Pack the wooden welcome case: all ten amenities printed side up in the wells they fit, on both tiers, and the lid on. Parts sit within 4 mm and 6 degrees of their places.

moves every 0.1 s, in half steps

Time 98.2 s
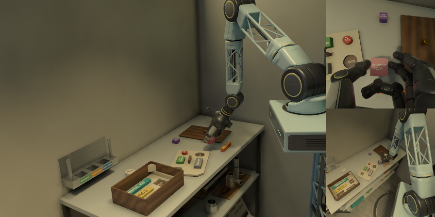C517 R555682696455584530551497586045t500461676i530541678m500530679r470475619e589509660

R456410434514534526500
R444434421513540529500
R440460417509542527500
R438480415504542521500
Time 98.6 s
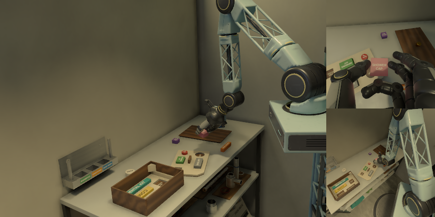C517 R544667680451572550573503568045t500461676i530541678m500530679r470475619e577502647

R438492415498542513500
R438500415494542508500
R437502416491542508500e417500419
R435502418490540507500e424498415
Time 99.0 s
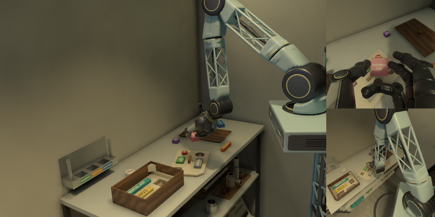C517 R531666663462570561590512542045t500461676i530541678m500530679r470475619e559502633

R434500416490540507500e435496418
R435500415490542507500e447496421
R437500416490540507500
R434500416490540507500
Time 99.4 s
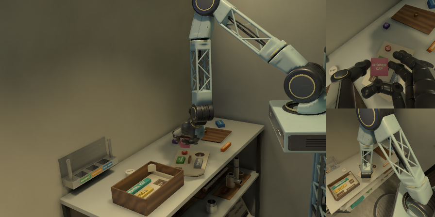C517 R518666645477573565597519513045t500461676i530541678m500530679r470475619e548501616

R433500415490542507500e467508454
R431500414489542505500e479526501
R430502412487544504500e482538528
R428506413483546500500e475546526
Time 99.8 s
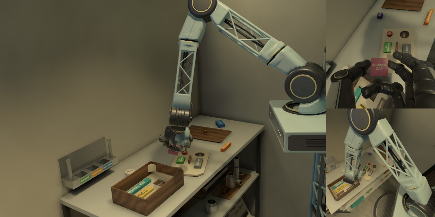C517 R503666626494578563595524480045t500461676i530541678m500530679r470475619e542506613

R427514415478544491500e470558526
R433524421475542482500e464572526
R442544436475538480500e456590523
R450564448478532480500e450604520
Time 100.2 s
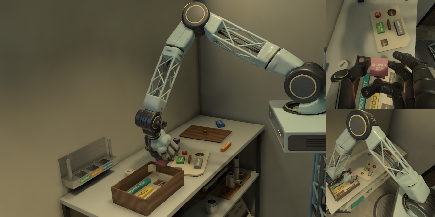C517 R489671608521586547585508448045t500461676i530541678m500530679r470475619e534521617

R468574467485522484500
R488574487493510493500
R499556499
R501536501499500501500
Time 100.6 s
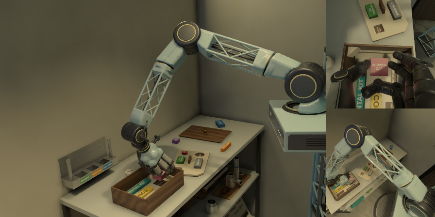C517 R485686603532587538579497439045t500461676i530541678m500530679r470475619e526538618

R501518501
R500510503
hold
hold
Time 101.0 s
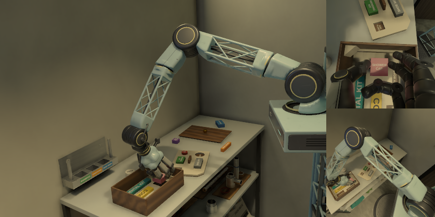C517 R485689603532587538579497439045t500461676i530541678m500530679r470475619e525540619

hold
hold
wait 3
R501506501
R503512503
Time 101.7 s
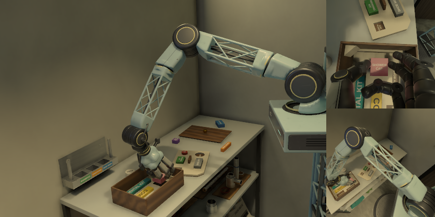C517 R485689603531587538579497439045t500461676i530541678m500530679r470475619e525540619

R503516503
R500514503
R500512500
R500510500
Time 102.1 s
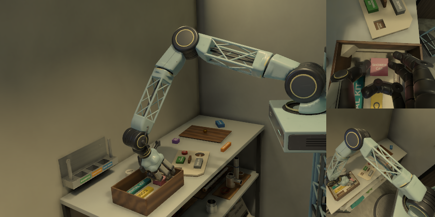C517 R485692604532587538579497439045t500461676i530541678m500530679r470475619e525542619

R500508500
R500506500
R500504500
hold
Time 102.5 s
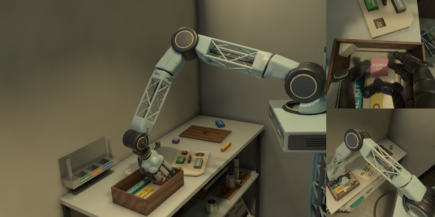C517 R485694604532587538579497439045t500461676i530541678m500530679r470475619e524543619

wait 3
Rt500493500m500504500
Rt500492500
Rt500491500m500504500
Rt500496500m500504500
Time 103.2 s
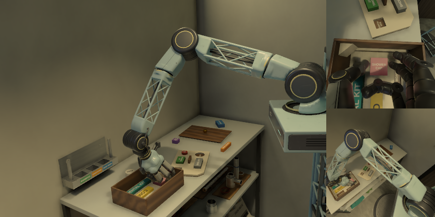C517 R485694604531587538579497439055t500455676i530541678m500533679r470475619e524543619

Rt500501500
Rt500502500m500503499
Rm500503499
hold
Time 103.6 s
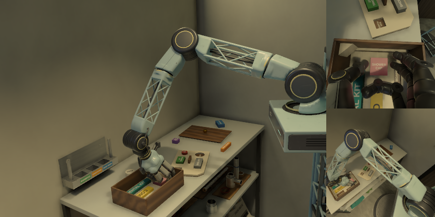C517 R485694604531587538579497439059t500455676i530541678m500537678r470475619e524543619

hold
R500482500
R500458500
R500428500
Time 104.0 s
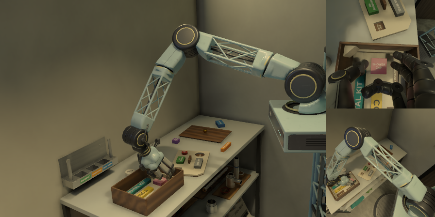C517 R485688604531587538580498439060t500455676i530541678m500538678r470475619e525540619

R503410509501496499500
R510420546503480497500
R519444587503464497500e550442535
R524470615503454497500
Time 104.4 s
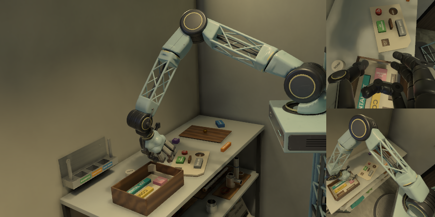C517 R488673617524586544589498455060t500455676i530541678m500538678r470475619e534526623

R527488624504450496500
R527498624506450497500
R527500624506450500500
R530500627506448500500e558468547
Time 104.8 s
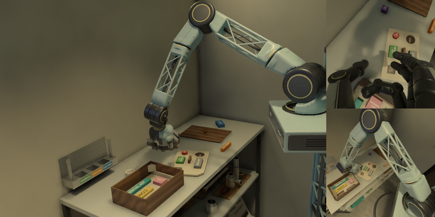C517 R492672641509584553599497487060t500455676i530541678m500538678r470475619e545518631

R531500625506448500500e561472550
R528500625504448502500e564476550
R528500625506448503500e569480553
R528500628506448503500e576488560
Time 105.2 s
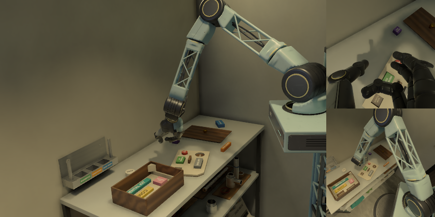C517 R499672671485582556595497530060t500455676i530541678m500538678r470475619e559512642

R527500627504448504500e585496566
R527502621504452504500e590506571
R526502614504454504500e597514576
R521506609503456506500
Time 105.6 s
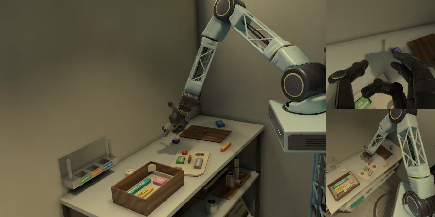C517 R504672697465580549579497561060t500455676i530541678m500538678r470475619e577513656

R522512607503458506500
R520520602503458506500
R520536597503460506500
R519552587503464506500
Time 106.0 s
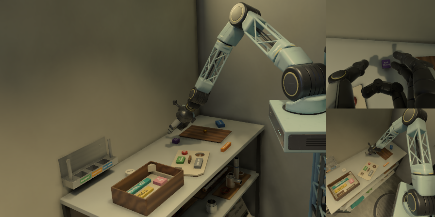C517 R508676716452578539560497580060t500455676i530541678m500538678r470475619e598523672

R513562560501474504500
R505560531500486503500
R500546511500494503500
R498530504
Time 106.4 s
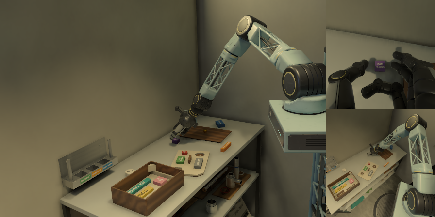C517 R509689724446577533549497587060t500455676i530541678m500538678r470475619e609539682

R501514501
hold
hold
hold
Rt500504500i500496500m500496500
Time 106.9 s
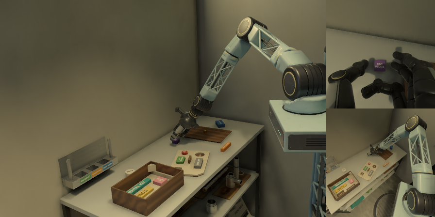C517 R510690724446577533549497587060t500455676i530541678m500538678r470475619e609541683

Rt500508500i500494500
hold
hold
hold
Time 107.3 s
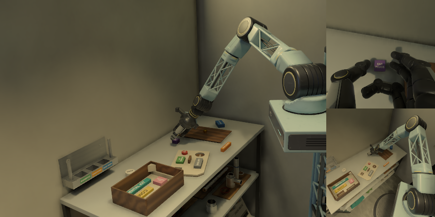C517 R510690724446577533549497587049t500462676i530535678m500535678r470475619e609541682

hold
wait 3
R500514500
R499526501
R499530501499500501500
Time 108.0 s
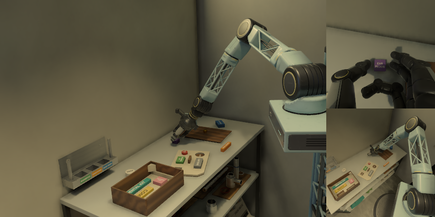C517 R509693724446577533549497587049t500462676i530535678m500535678r470475619e609543683

R500524500
R501514499
hold
hold
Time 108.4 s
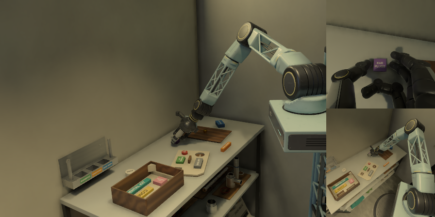C517 R509696724445577532549498587049t500462676i530535678m500535678r470475619e610547684

hold
Rt500507500m500497501
hold
Rm500496501
Rm500495500
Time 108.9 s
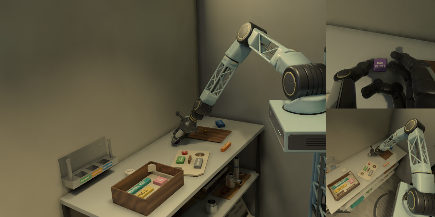C517 R509696724445577532549498587040t500468676i530535678m500532679r470475619e610547684

Rm500495500
Rm500495499
Rm500495499
Rm500495499
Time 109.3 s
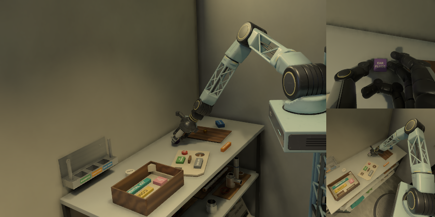C517 R509696724445577532549498587034t500469676i530535678m500527679r470475619e610547684

hold
Rt500501499m500495499
Rm500495499
Rt500502499m500495499
Rt500503499m500495499
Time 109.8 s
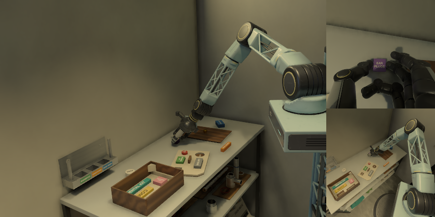C517 R509696724445577532549498587032t500468676i530535678m500524678r470475619e610547684

Rt500504499m500495499
hold
hold
hold
R500480497
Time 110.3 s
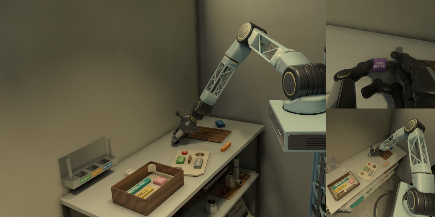C517 R509696724445577532549498587032t500469676i530535678m500524678r470475619e610547684

R499458490500498500500
R499448462500496500500
R500452431500494500500
R499466407500494500500
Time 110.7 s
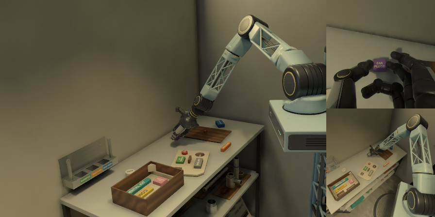C517 R509687716444577531547498588032t500469676i530535678m500524679r470475619e611537681

R498482397500492500500
R500494392500492500500
R500498392500492500500
R498500391500492500500
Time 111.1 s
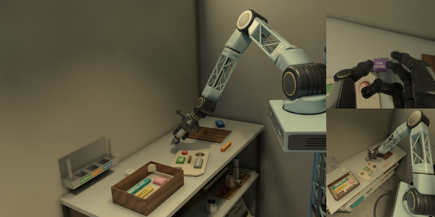C517 R509684694443577528542498591032t500469676i530535678m500524679r470475619e608532679

R498500391500492500500
R498500391500490500500
R500500392499490499500
R500502392499492499500
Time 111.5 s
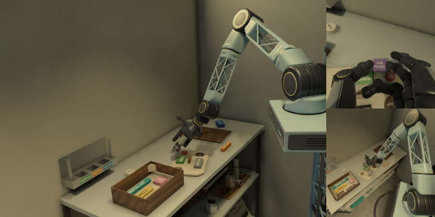C517 R509684670441577525536498593032t500469676i530535678m500524679r470475619e602531677

R498502391500492500500e466510494
R498502391500492500500
R501502397499492501500
R499508409499492501500
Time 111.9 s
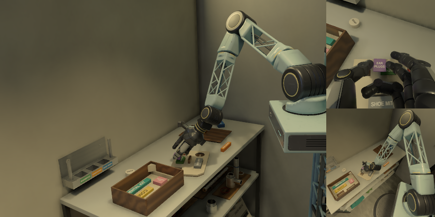C517 R509685647440577521530498595032t500469676i530535678m500524679r470475619e594533675

R499518429
R498522460499498499500
R500522486499498499500
R501516499500498500500
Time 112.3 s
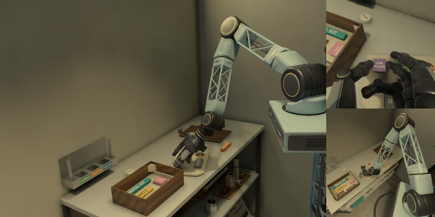C517 R509689637440577519528498596032t500469676i530535678m500524679r470475619e588539675

R500510500
hold
hold
hold
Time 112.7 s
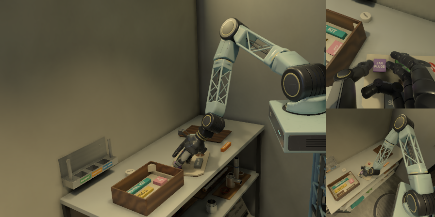C517 R509690637439577519528498596032t500469676i530535678m500524679r470475619e587541676

hold
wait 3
R501506499
R500512497501502499500
R499514499
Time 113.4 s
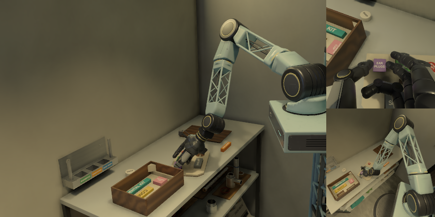C517 R509692636440577520528497596032t500469676i530535678m500524679r470475619e586542676

R500512500
R503510500
R500510500
R499510499
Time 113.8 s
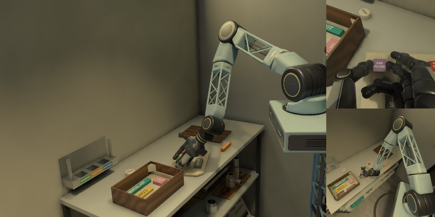C517 R509694636440577520528497596032t500469676i530535678m500524679r470475619e585544676

R500508500
hold
R500500500
hold
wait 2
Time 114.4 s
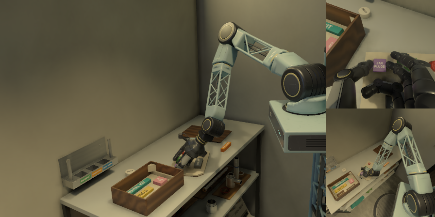C517 R509695636440577520528497596032t500469676i530535678m500524679r470475619e585545676

Rt500493500i500504499m500503499
Ri500504500
Rt500492500i500504500
Rt500492500i500503500m500505500
